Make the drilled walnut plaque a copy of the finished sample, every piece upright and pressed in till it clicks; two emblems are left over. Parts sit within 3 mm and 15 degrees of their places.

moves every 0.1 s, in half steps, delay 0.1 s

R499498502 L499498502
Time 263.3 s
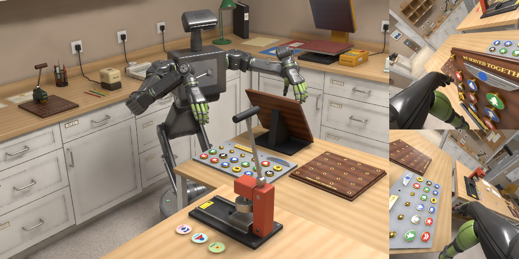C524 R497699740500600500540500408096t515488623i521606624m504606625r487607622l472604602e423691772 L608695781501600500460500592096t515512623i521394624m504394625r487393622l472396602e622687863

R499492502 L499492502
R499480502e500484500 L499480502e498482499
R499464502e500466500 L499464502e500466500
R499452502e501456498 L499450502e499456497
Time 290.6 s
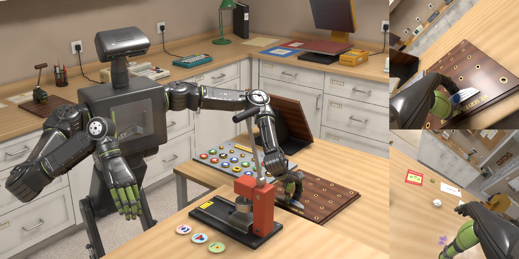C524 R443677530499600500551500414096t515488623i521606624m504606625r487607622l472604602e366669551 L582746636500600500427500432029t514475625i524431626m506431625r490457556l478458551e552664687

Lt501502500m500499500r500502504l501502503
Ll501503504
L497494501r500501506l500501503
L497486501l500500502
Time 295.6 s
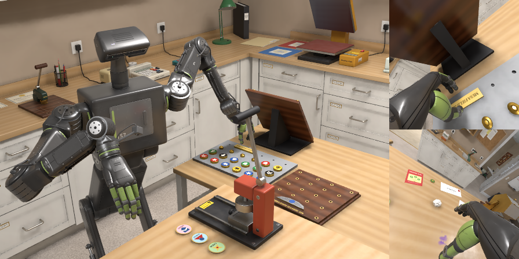C524 R443677530499600500551500414096t515488623i521606624m504606625r487607622l472604602e366669551 L550738760500600499429499429038t515480624i524427625m506426625r490460566l478461559e496625755

hold
L498498499
hold
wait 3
L498506499
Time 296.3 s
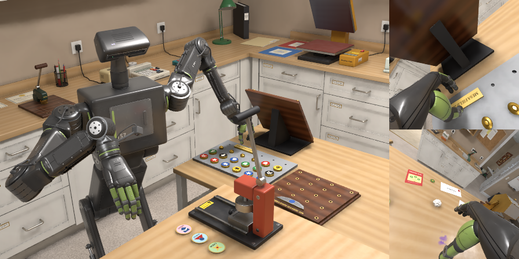C524 R443677530499600500551500414096t515488623i521606624m504606625r487607622l472604602e366669551 L550739760500600499430499429038t515480624i524427625m506426625r490460566l478461559e496625756

L497518498
L497526498500502500500
L498530499
L500528500
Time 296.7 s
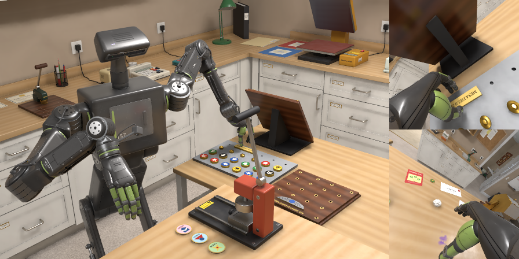C524 R443677530499600500551500414096t515488623i521606624m504606625r487607622l472604602e366669551 L550742760500600499429499430038t515480624i524427625m506426625r490460566l478461559e496629757

L499522497
L498514499
L498506499
L498502499
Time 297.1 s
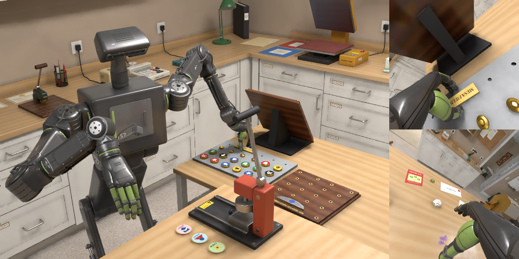C524 R443677530499600500551500414096t515488623i521606624m504606625r487607622l472604602e366669551 L550748760500600499429499430038t515480624i524427625m506426625r490460566l478461559e497634758

hold
hold
hold
Lt500488500i500512500m500512500
L498502499500500500500
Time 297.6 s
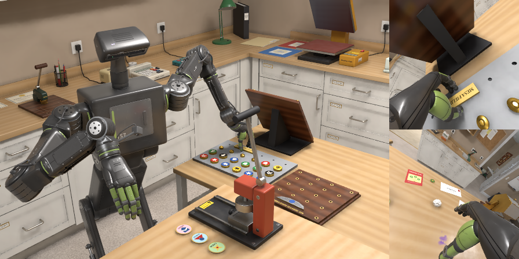C524 R443677530499600500551500414096t515488623i521606624m504606625r487607622l472604602e366669551 L550748760500600500429500430038t515480625i524427625m506426625r490460566l478461559e497634758

Lt500488500i500512500m500512500
Lt501497498i499499499m500497499
Lt501492497i499500498m500499498r500499498l501499498
Lt501487496i498503498m500502498r500500497
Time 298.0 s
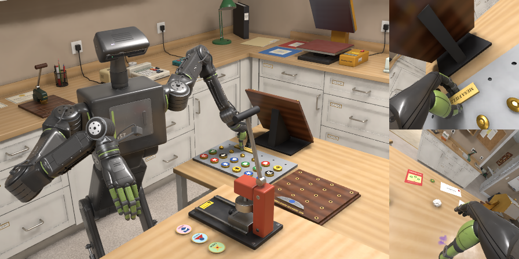C524 R443677530500600500551500414096t515488623i521606624m504606625r487607622l472604602e366669551 L550748760500600500429500430025t515475625i524435626m506435626r490460566l478461559e497634758

Lt501488497m500503499r500500497l501499497
L500500500t501488497i499506499m500505499r500500497
Lt501488497r500500497l500500498
L499498502r500500497l500500498
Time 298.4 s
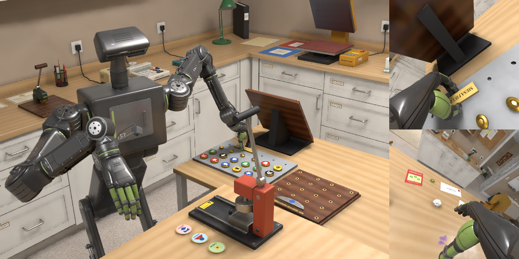C524 R443677530499600500551500414096t515488623i521606624m504606625r487607622l472604602e366669551 L550748760500600499429500430024t515473624i523434625m506434625r490460563l479460556e497634758

L500488500r500500497l500500498
L500476500
L501462498r500499497l500499498
L504454493
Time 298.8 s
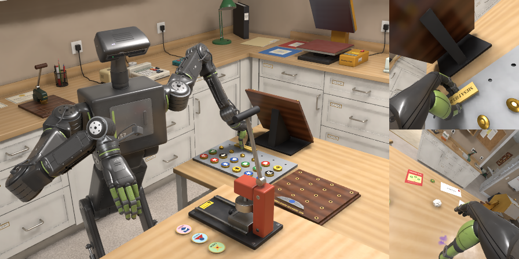C524 R443677530499600500551500414096t515488623i521606624m504606625r487607622l472604602e366669551 L550745760500600500429500430024t515473624i523434625m507434625r490460559l479460554e497632758

L520452472
L543454448500502500500m499505498r499499499l500499498
L563466425
L576478409502502501500
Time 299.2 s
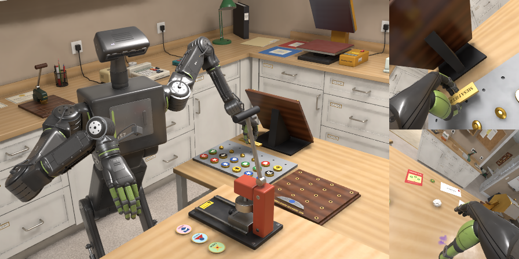C524 R443677530499600500551500414096t515488623i521606624m504606625r487607622l472604602e366669551 L557735752500600500428500430024t515473624i523434625m506434625r490459557l478459552e500624754

L581488403r500499499
L581492403500502500500
L581494403
L580496403499502497500
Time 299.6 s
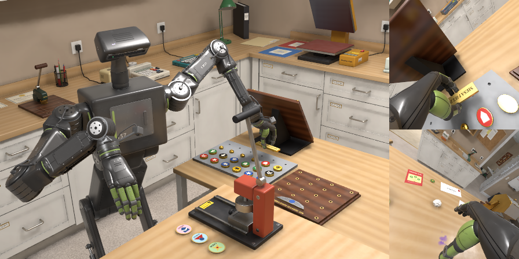C524 R443677530499600500551500414096t515488623i521606624m504606625r487607622l472604602e366669551 L575733732499600500428500431024t515473624i523434625m506434625r490458556l478458551e515627747

L580496403
L581496405500502500500
L581496405500502500500
L581498403
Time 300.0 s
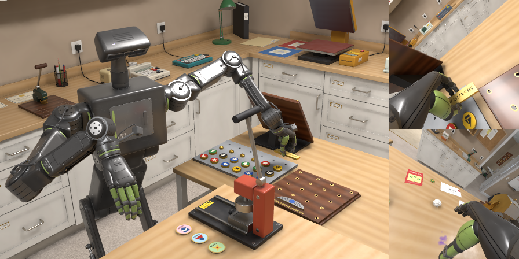C524 R443677530499600500551500414096t515488623i521606624m504606625r487607622l472604602e366669551 L593733711499600500427500432024t515473624i523434625m506434625r490458556l478458551e530638739

L579498404499502497500
L578498406
L576498409501502498500
L573498415
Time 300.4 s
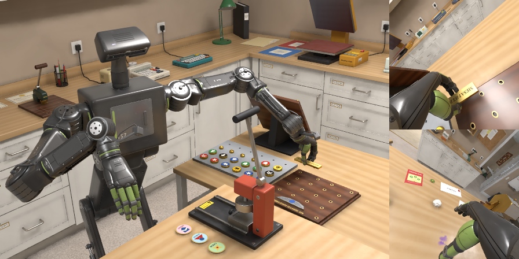C524 R443677530499600500551500414096t515488623i521606624m504606625r487607622l472604602e366669551 L609734692500600500426500432024t515473624i523434625m506434625r490458556l478458551e542652725

L560502430499502497500t500489498m500506498r500499500
L543504448
L526506471
L512506486
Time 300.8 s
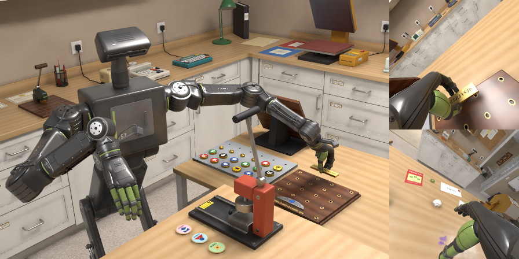C524 R443677530499600500551500414096t515488623i521606624m504606625r487607622l472604602e366669551 L623735675500600500426500433024t514473624i523434625m506434625r490457556l478458551e549663709

hold
L499498502
hold
L497498501500500500500
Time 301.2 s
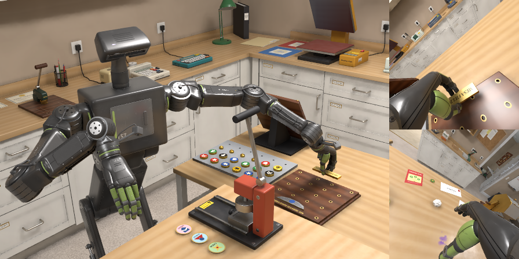C524 R443677530499600500551500414096t515488623i521606624m504606625r487607622l472604602e366669551 L625736674500600500426500433024t514473624i523435625m506435625r490457556l478458551e549664706

hold
hold
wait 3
L496508503
L494522506
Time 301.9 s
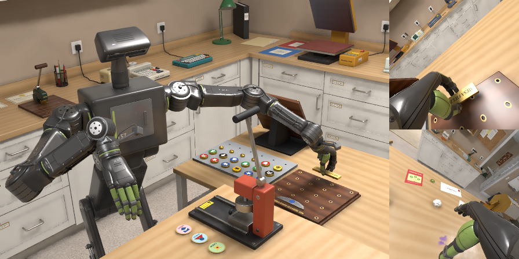C524 R443677530499600500551500414096t515488623i521606624m504606625r487607622l472604602e366669551 L625737674500600500426500433024t514473624i523435625m506435625r490457556l478458551e549665706

L493528505
L496526503500498500500
L497520501
L497514501
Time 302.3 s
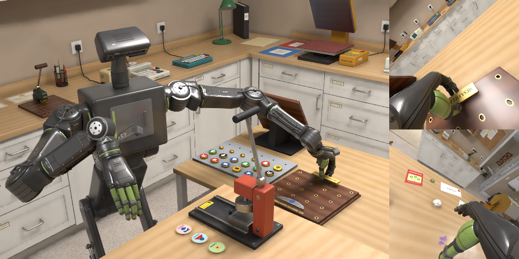C524 R443677530499600500551500414096t515488623i521606624m504606625r487607622l472604602e366669551 L624743675500600500426500433024t514473624i523435625m506435625r490457556l478458551e549667705

L497510501e503500490
L496506503
hold
hold
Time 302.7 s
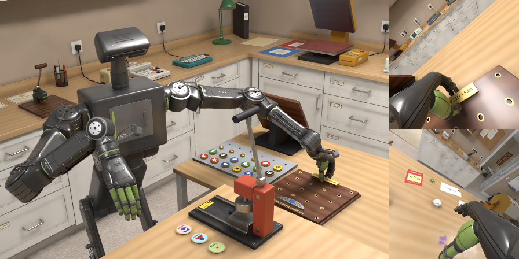C524 R443677530499600500551500414096t515488623i521606624m504606625r487607622l472604602e366669551 L624745675500600500426500433023t514473624i523435625m506435625r490457556l478458551e550667703

hold
hold
L497494501t501491498i500503499m500504498
Lt500497499i500501499m500502499
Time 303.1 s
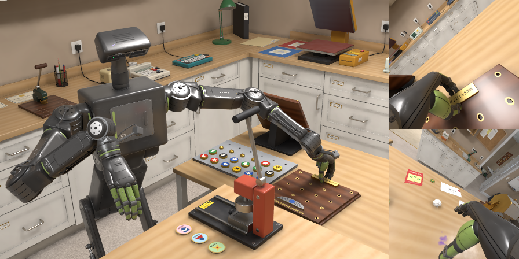C524 R443677530499600500551500414096t515488623i521606624m504606625r487607622l472604602e366669551 L624746675500600500426500433024t514474624i523435625m506435625r490457556l478458551e550667703

Lt500501500i500499500m500499500
Lt500503500i500497500m500497500
Lt500505500i500495500m500495500
Li500495500m500495500r500502503l500502504
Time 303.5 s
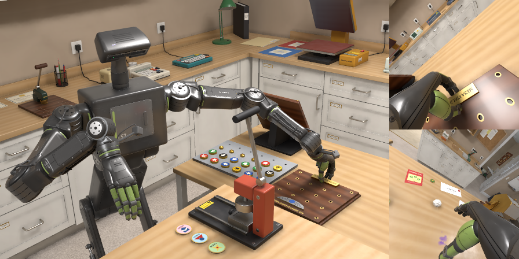C524 R443677530499600500551500414096t515488623i521606624m504606625r487607622l472604602e366669551 L624746675500600500426500433028t514476625i523433625m506433625r490457556l478458551e550667703

Lt501502500r500501503l500501503
Lm500498501r500502507l501502506
L497496501t501499500r500500504
L497490501r500500504l500500503
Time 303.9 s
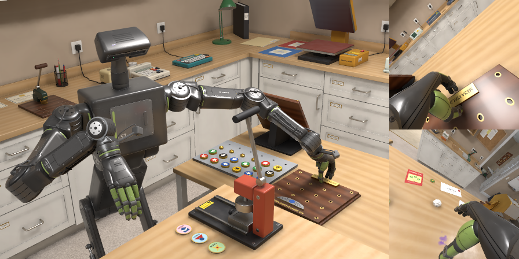C524 R443677530499600500551500414096t515488623i521606624m504606625r487607622l472604602e366669551 L624746675500600500426500433036t514479625i523429625m506428625r490459560l478460555e550667703

L497482501r500500502l500500502
L494480499r500500502l500500502
L491484495499500502500
L484488487496500503500r500501501
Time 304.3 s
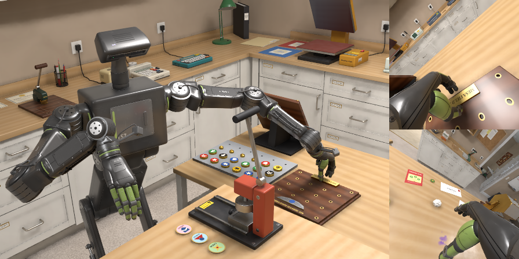C524 R443677530499600500551500414096t515488623i521606624m504606625r487607622l472604602e366669551 L624743675500600500426500433035t515478624i523429625m506428626r490459564l478461558e550666704

L478494481496500503500r500501501
L479500484498500503500
L485504489
L491506495
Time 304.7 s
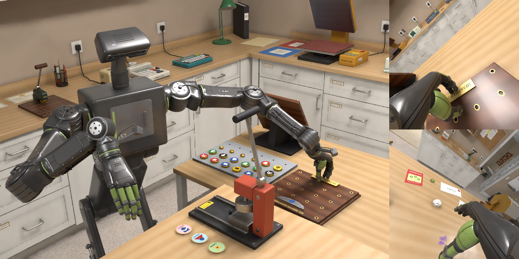C524 R443677530499600500551500414096t515488623i521606624m504606625r487607622l472604602e366669551 L620743671498600498426497433035t515478624i523429625m506428626r490460566l478461559e550666705

L494510499
L497512501
L496514500
L496518500i501499501
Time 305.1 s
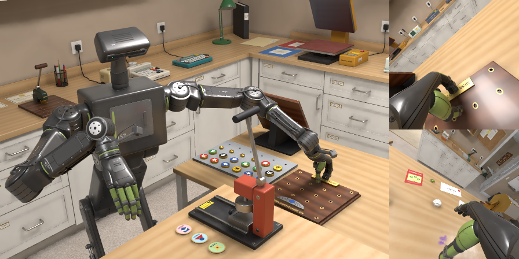C524 R443677530500600500551500414096t515488623i521606624m504606625r487607622l472604602e366669551 L620744671498600498426498433034t515478624i523429625m506429625r490460566l478461559e550666704

L496522500i501498501
Lm501498501
hold
Li501496502m500497502
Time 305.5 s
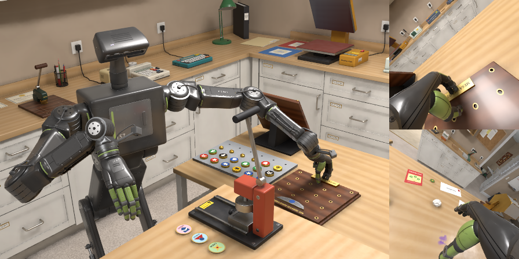C524 R443677530500600500551500414096t515488623i521606624m504606625r487607622l472604602e366669551 L620744671499600499426499432033t515478624i524430625m506430624r490460566l478461559e550667704

Lm500496502
Li500495502
L497524498
L496526500i500495501
L496526500i501494501m500496502
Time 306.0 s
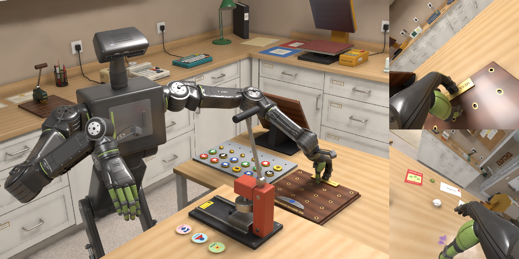C524 R442677530500600500551500414096t515488623i521606624m504606625r487607622l472604602e366669551 L620744671500600499427499432034t515478624i523430625m506429625r490460566l478461559e550667704

Li501494501m501496502
Lm501495502
Li501493501
L496524500
L497508501i501493501
L497488501m500495502
L499468502
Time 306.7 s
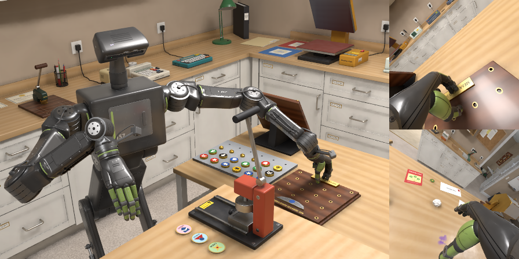C524 R442677530500600500551500414096t515488623i521606624m504606625r487607622l472604602e366669551 L619744671499600499426499433036t515478624i524428626m507427625r490460566l478461559e550667704

L498450503i500501500m499500500
L496446503i499504499m500503499
L496454500i499505499m500504499
L496474500m500503499
